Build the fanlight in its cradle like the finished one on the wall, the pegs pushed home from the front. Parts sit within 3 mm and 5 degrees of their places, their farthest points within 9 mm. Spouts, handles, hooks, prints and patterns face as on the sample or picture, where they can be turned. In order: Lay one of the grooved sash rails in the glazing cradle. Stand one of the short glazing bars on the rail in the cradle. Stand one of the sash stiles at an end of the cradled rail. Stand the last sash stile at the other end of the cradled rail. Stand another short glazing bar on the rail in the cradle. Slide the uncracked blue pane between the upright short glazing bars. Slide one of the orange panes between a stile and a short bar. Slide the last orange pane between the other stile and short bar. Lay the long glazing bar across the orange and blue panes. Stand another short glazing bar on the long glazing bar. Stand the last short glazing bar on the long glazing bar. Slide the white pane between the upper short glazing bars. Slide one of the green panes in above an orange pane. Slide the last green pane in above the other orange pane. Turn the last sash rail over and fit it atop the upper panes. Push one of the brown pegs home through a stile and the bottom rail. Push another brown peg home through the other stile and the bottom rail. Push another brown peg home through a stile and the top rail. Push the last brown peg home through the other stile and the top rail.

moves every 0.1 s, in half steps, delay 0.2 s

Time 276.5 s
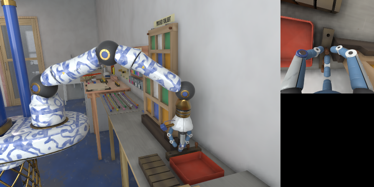C513 R536608435494599515506486599023t500481646i517509646m483509647e469508437

Rt500505500i496498500m505497500
Rt500505500i496498500m504497500
Rt500499500i498499500m505497500
Rt500503498i496497498m505497497
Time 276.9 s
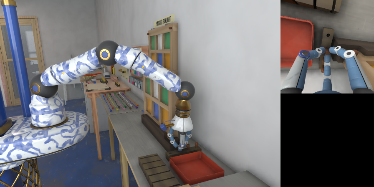C513 R536608436494599514506486599013t500486647i513507646m488507647e469508437

Rt500509495i489494493m511493492
Rt500514493i485492490m514492489
Rt500511495i488494493m511494493
Rt500510495
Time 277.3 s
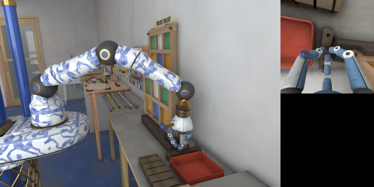C513 R536608436494599514506486599009t500487646i512506646m490506646e469508437

hold
Ri489493494
hold
Rt500510495i489493493m512493493
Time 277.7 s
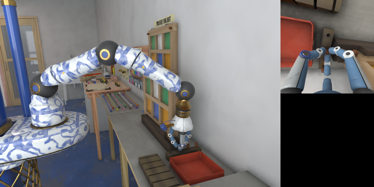C513 R536608435494599514506486599008t500487646i511507646m490506646e469508437

Ri488492493
Rt500511495
R500490500t500511494i487492492m513492492
R500472500
R498454499t500512494
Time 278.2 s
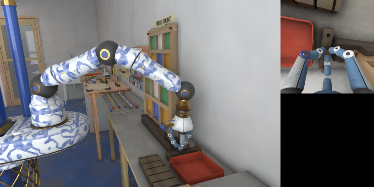C513 R536608435494599514506486599008t500488646i511506646m490506646e469508437

R494442500i486491491
R476444491m514492491
R444456477t500512494
R416472467m515491491
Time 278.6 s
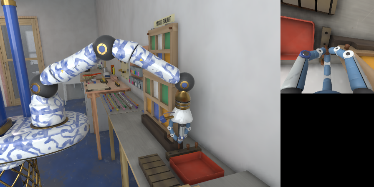C513 R536598435494599514506486599008t500488646i511506646m490506646e467502437

R401484463500500500500t500513493i485490490m515491490
R406496484498498493500
R423506523496498483500
R451514563495498474500
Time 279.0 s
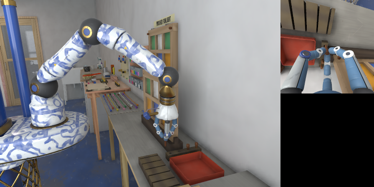C513 R518593429496599514506486599008t500488646i511506646m491506646e456488434

R481520591494498470500
R498524604494498466500
R499522606494500464500
R490516601492500463500
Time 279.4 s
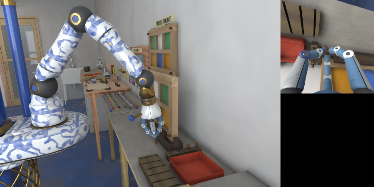C513 R510597443515598511502489599008t500488646i511506646m491506646e446476438

R480512595492500463500
R474512586492498463500
R473516579492498463500e501504577
R472522575491496462500
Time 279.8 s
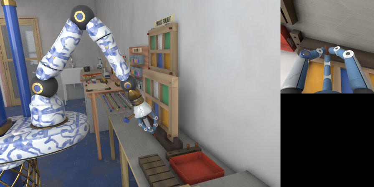C513 R508600463541591506499494600008t500488646i511506646m491506646e443472452

R472530569491494462500
R472534564488492464500
R471530555488490464500
R469522550488488464500
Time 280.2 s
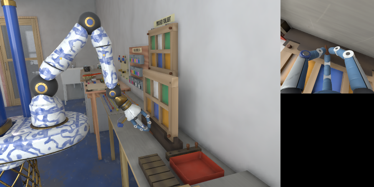C513 R502606480566575502494503600008t500488646i511506646m491506646e448478473

R466514545490488464500
R465508547489486466500e521572576
R470504551489484466500
R476502557491482467500
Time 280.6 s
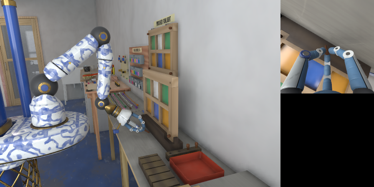C513 R496609489581559503487512598008t500488646i511506646m491506646e453489486

R484500567490480469500
R486496572492478471500
R483492575492476471500e481550557
R479488573493474472500
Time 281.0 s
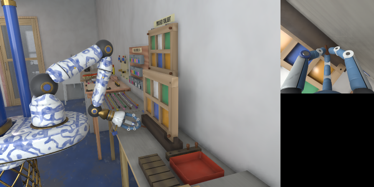C513 R491608504592538514476524594008t500488646i511506646m491506646e452506505

R477486574493474472500t500514492i485489490m514491491
R476484576493472472500
R477484574495474474500
R491486563495478479500
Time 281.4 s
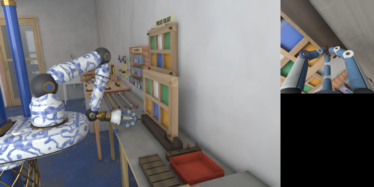C513 R487605518594522527466534588008t500488646i511506646m491506646e447512513

R517490545497486486500e493508508
R527496525
R520498510501498498500
hold
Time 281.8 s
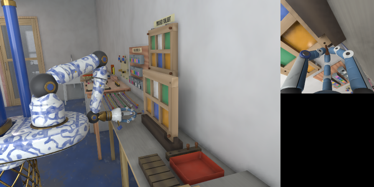C513 R488602531591511540460541582008t500488646i511506646m491506646e442516519

R502500501
hold
R500500500
hold
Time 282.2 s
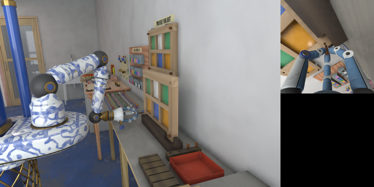C513 R489602531591510540459541582008t500488646i511506646m491506646e442516519

R504500501
R510498502
R515498501
R516498502
R516500504
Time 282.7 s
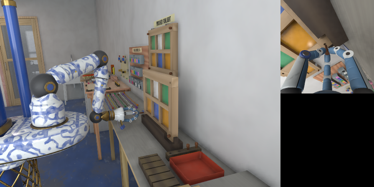C513 R491602532591510540459541582008t500488646i511506646m491506646e443516519

R514500503
R512498502
R512498502
hold
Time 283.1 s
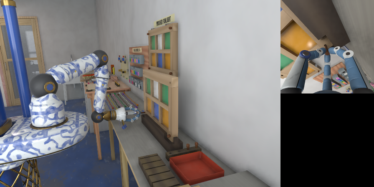C513 R492602532591511540459541581008t500488645i511506645m491506645e443515518

hold
R504500501t500507497i492494496m507495497
R499500502500500500500t500499500i499500500m501500500
R499500502i501500500m499500500
R500500500t500499500i501501500
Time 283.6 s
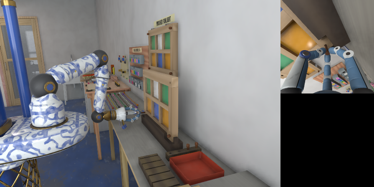C513 R492602532591511540459541581009t500487646i512506646m490506646e443515518

R491500495t500500499m500500499
R482500491
R476500491t500501499
R478500492i499499500m499501500
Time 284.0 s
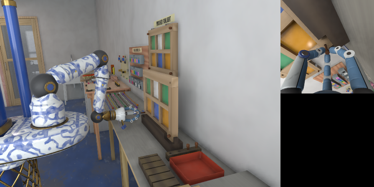C513 R491602531591511540459541581012t500486646i513507646m489507646e443515519

Rt500499501i500500501m498501501
R497500497t500498501m497501501
Ri501501500
hold
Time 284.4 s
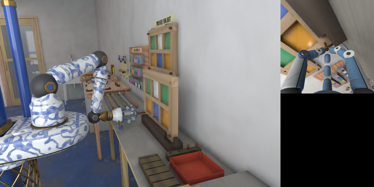C513 R487602530591511540459541581013t500486646i513507647m488507646e442516520

Rt500502501i497499500m502499501
Rt500504500i496498500m504498500
Rt500504500
Rt500505500i496497500m505497500
Rt500504500i496497500m504497500
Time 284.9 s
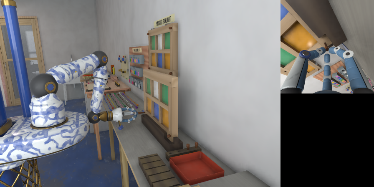C513 R487602530591511540459541581009t500487646i511507647m489506647e442516520

Rt500504500i496497500m504497500
Rt500505500i495497500m505497500
R504500501t500501500i498499499m502499499
R509500503t500504498i494497497m506497497
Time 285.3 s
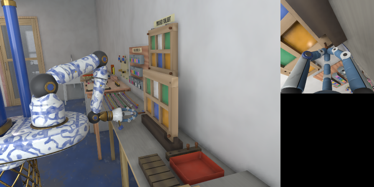C513 R487602530591511540459541581000t500492647i507504647m493504648e442516520

R517500506t500505497i493496496m507496496
R523498507
R530498507t500507497i491495495m510494495
R539500510t500508497i489494494m511493494
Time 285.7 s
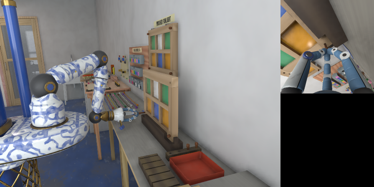C513 R489602531591511540459541581000t500493646i507504647m494504647e442516519

R545500512t500508496i488493493m512492493e516494485
R546498513t500509496i487492492m513491492e514494486
R547498511t500509495i486491491m514490491
R543500512t500510495i485490490m515490490
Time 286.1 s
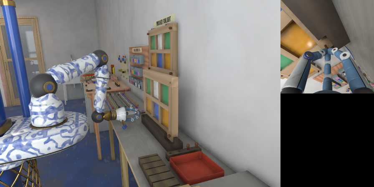C513 R493602532591511540459541581000t500494646i507505648m494505647e443515518

R533500508t500511494i484490489m516489489
Ri483489489m517489489
Rt500512494i482488488m518488488
Rt500513493i481488487m519487487
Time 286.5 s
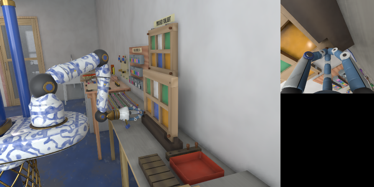C513 R497602533591511541459541581000t500494646i507505648m494505647e444515517

R520500503i481488486
R506500500t500507495i487491490m513491490
R490498492499500502500t500495499i500499496m500499496
R477494470495502509500t500487500i509504499m490504499
R472490449490504515500t500488501i511506500m489506500
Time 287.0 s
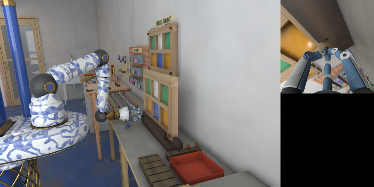C513 R497602533591511540459541581000t500494646i506504647m494504647e444515517

R490490436487506523500
R511490431485508529500t500496501i505503501e507422447
R519490426483510534500e504412433
R520490422481508534500e497410428
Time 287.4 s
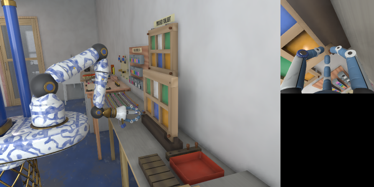C513 R494601522590526536456542579021t500482646i516509646m484509646e444507514

R520490422483508534500e489416426
R522490423483508534500e483420425
R523490421483508534500e479426424
R524492419485508535500e479436424
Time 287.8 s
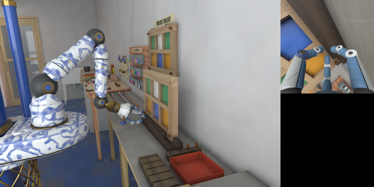C513 R498600505582551526451540577023t500480647i517510646m483510646e444489499

R524492417484508537500e480446427
R526492414486508537500
R526494412488506538500
R528496408490506539500
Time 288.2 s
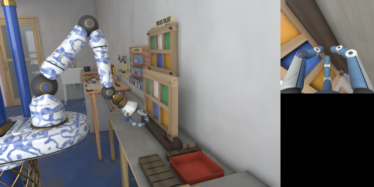C513 R503599486566574514445535576023t500480647i517510646m483510646e440474480

R529496406494506538500
R529494404497504537500
R531488400497504537500e514510347
R530484398499504536500e509522360
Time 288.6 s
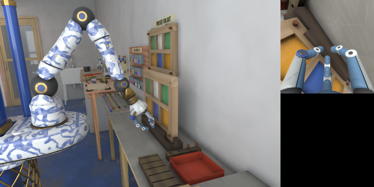C513 R508599469546588508440525576023t500480647i517510646m483510646e441471465

R528484402506504536500e512534383
R529484400509504540500e520544401
R533484401509502538500e529554421
R539488406509502538500
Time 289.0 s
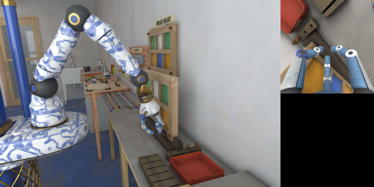C513 R514596448521597508438507578023t500480647i517510646m483510646e444475437

R561500433508502531500
R586518470505502521500
R596530506502502511500
R595534527
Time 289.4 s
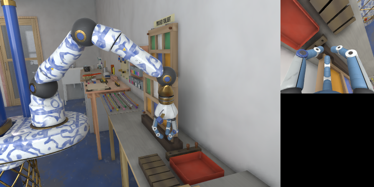C513 R524594432497599514439487579023t500480647i517510646m483510646e453489424

R581532530
R564526528
R538514518
R520506510
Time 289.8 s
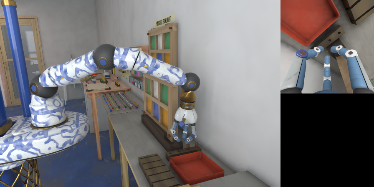C513 R543602437493599515440484579023t500480647i517510646m483510646e470514430

hold
hold
R500500500500500500500
hold
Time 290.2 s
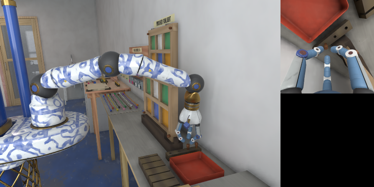C513 R546602438494599514440485579023t500480647i517510646m483510646e471518432

hold
R499512502
R499524502
R502530501
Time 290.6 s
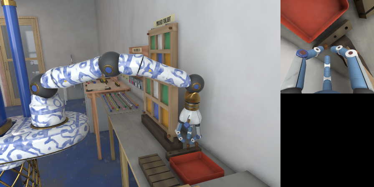C513 R546603439494599514440485579023t500480647i517510646m483510646e471518432

R503524499
R500514500
hold
hold
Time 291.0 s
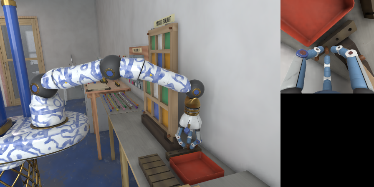C513 R546608439494599514440485579023t500480647i517510646m483510646e472521432

hold
Rt500506500i496498500m504498500
hold
Rt500506500i496498500m504498500
Rt500506500i496497500m504498500
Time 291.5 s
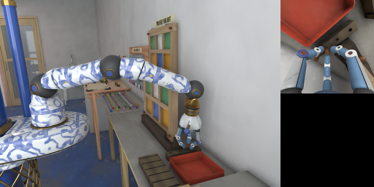C513 R546608439494599514440485579019t500483647i516509647m484509646e472521432

Rt500506500i496497500m504498500
Rt500500499i495497500m504498500
Rt500503498i498499498m501499499
Rt500509496i491495495m507495496
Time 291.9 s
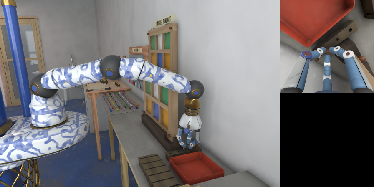C513 R546608438494599514440485579011t500487648i512507648m488507647e472521432

Rt500515493i486492491m514492491
Rt500517492i482490489m517490489
Ri482489489
Rt500515492
hold
